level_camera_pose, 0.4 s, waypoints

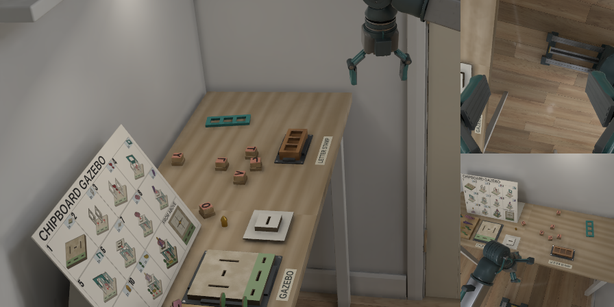R 246 722 1553, -2 99 17, 100 2 1, 96. Base. Camera 1805, -6 49 87, 99 11 0
R561680638498599517600502501096 B500500500

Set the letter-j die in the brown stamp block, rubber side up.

R561681638498599517600502501096 B602499499
